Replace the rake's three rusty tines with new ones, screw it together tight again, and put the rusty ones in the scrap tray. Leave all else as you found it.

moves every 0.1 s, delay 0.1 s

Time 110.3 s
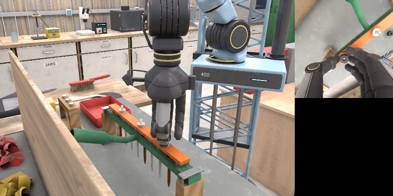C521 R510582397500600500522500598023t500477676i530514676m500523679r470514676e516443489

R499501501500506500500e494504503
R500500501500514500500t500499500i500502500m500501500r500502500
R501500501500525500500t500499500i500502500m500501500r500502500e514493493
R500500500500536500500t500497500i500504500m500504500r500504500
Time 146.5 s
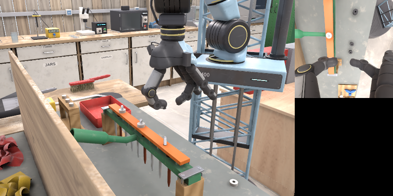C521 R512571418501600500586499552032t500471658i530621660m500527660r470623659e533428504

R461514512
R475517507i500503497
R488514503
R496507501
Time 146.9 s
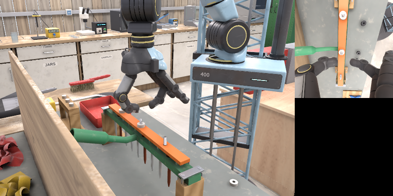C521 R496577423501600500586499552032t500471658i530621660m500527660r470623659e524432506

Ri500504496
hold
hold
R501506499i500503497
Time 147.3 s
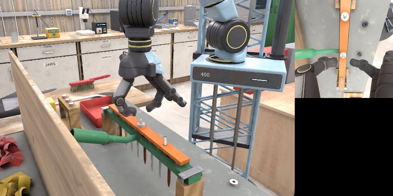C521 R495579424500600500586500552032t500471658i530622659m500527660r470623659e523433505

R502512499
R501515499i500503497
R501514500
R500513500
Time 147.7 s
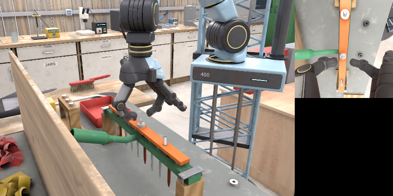C521 R495583423500600500586500552032t500471658i530621660m500527660r470623659e521434503

R500511500i500503497
hold
R501502500
Ri500503497
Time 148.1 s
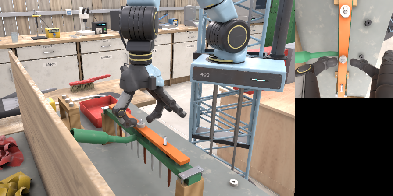C521 R495587423500600500586500551032t500471658i530620661m500527660r470623659e519436501

hold
Rt500502500i500505495m500499500r500502498
Rt500505500m500495500
hold
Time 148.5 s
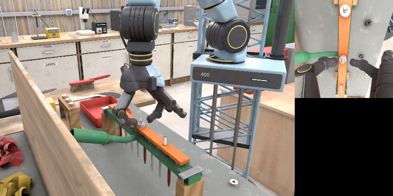C521 R495587423500600500586500551031t500472658i530619662m500526660r470623659e519436501

Rt500504500m500495500
Rt500503500m500495500
Rm500495500
Rt500503500m500495500
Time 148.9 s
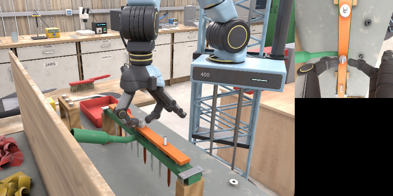C521 R495587423500600500586500551020t500476658i530619662m500520660r470622659e519436501

Rt500504500m500495500
Rt500504500m500495500
Rt500499500m500499500
Rt500501498i500505496m500497498r500502498
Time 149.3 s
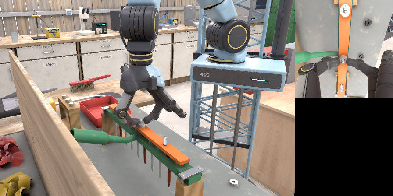C521 R495587423500600500586500551014t500478659i530619662m500516661r470622659e519436501

Rt500503498i500502499m500495497r500498501
Rt500504498i500496503m500494497r500494505
Rt500505498i500492506m500493497r500492506
Ri500492506r500494505
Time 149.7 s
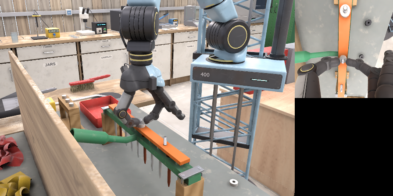C521 R495587423500600500586500551014t500478658i530618663m500515660r470615665e519436501

Ri500492506r500496503
Ri500492505r500498501
R500498500i500492505
R500492500
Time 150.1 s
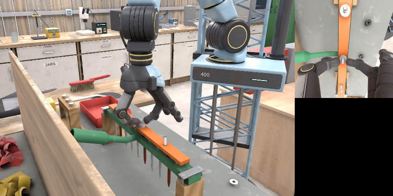C521 R496587423500600500586500551014t500478658i530608670m500515660r470609670e519436501

R500484501i500494503r500496502
R500479501r500495503
R500477500i500495502r500494503
R501477500i500495502r500495503
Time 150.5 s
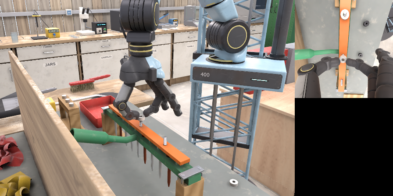C521 R495581423500600500586500551014t500478658i530601674m500515660r470604672e522434504

R504477499i500495502r500496502
R518480497r500496502
R535484494
R549490492
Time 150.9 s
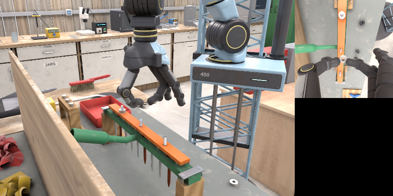C521 R500572422500600500586500551014t500478658i530596676m500515660r470599675e528430507

R556494491r500498501
R557498491
R558501491
R557508491
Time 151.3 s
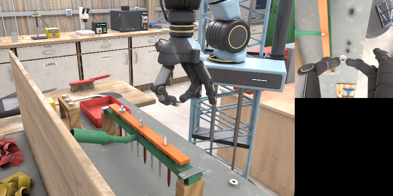C521 R523570419500600500586500551014t500478658i530595676m500515660r470597676e540425505

R554516491
R547528492
R540538493
R531547495
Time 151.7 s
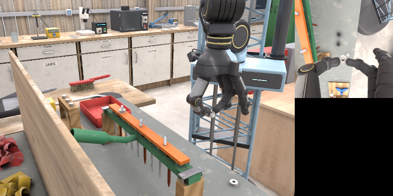C521 R545578415500600501586500551014t500478658i530595676m500515660r470597676e544426498

R522552496
R514554498
R508553499
R504546500
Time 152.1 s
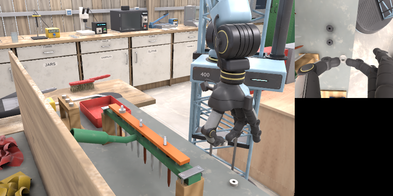C521 R553600414500600501586499551014t500478658i530595676m500515660r470597676e539434480

R501538500
R500532500
R500530500
R499527500
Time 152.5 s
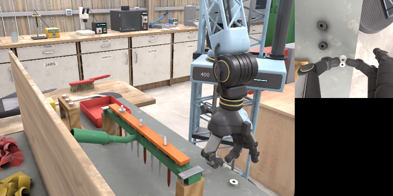C521 R554616414501600501586499551014t500478658i530595676m500515660r470597676e537443465

R499522500
R500512500
hold
hold
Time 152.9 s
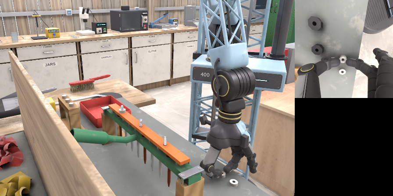C521 R554624414500600501586499551014t500478658i530595676m500515660r470597676e538449458

hold
Rt500504498m500494497r500499500
R500500501t500501499m500498499
Rt500499500m500501500r500501500
Rr500501500
Rt500498500m500502500
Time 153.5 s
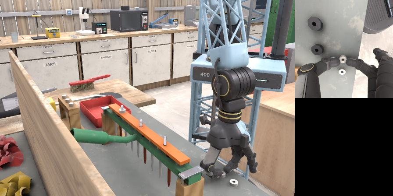C521 R554624414500600500586500551015t500478658i530595676m500515660r470597676e538448457

Rt500497500i500510495m500505500r500509495
Rt500494500i500519489m500508500r500515491
Rt500493500i500520488m500509500r500520487
Rt500496500i500518488r500515490
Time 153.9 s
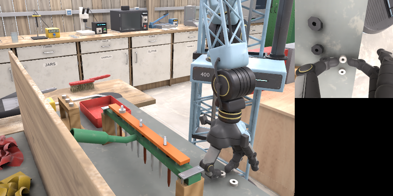C521 R554624414500600500586500551025t500474658i530608669m500522660r470608670e538448457

Ri500511492r500512491
Ri500507494r500507494
Rr500505496
R500498500i500504496
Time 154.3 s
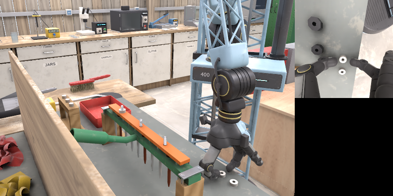C521 R554624414500600500586500551032t500471658i530621660m500526660r470622659e538448457

R500490500i500503497
R500479500
R500467500r500501499
R500459500i500503497
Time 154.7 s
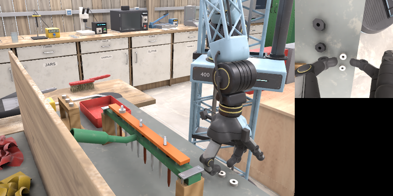C521 R554618414500600500586500551032t500471658i530620662m500526660r470624657e538446461

R499452501
R497449502i500503497
R492448504i500506494
R486449506
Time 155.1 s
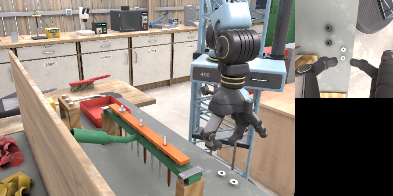C521 R553598414500600500586500552032t500471658i530618663m500526660r470625657e539435478

R477452510
R469457515
R461465519500501500500
R456473521
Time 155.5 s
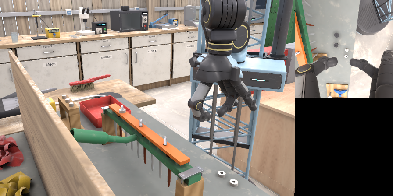C521 R543579419500600500586500551032t500471658i530619662m500526660r470625657e543426497

R452481522501502500500
R450488523
R448494524
R448497524500501500500
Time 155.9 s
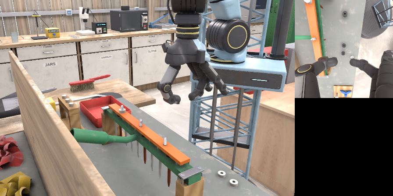C521 R523571429500600500587500550032t500471658i530619662m500526660r470625657e544423509

R449500524
R449502524
R449504524501501501500
R450505524
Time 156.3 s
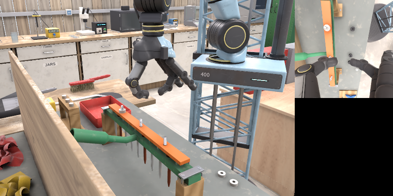C521 R501572439501600500587499549032t500471658i530619662m500526660r470625657e539424515

R453509523500501501500
R458512521
R470515514500501501500e478511506
R483515507
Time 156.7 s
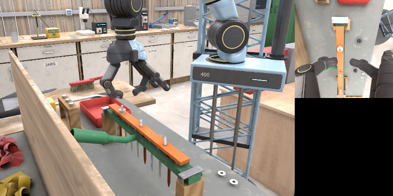C521 R482576448501600500588499548032t500471658i530619662m500526660r470625657e529427519

R494509503
hold
R501500500
hold
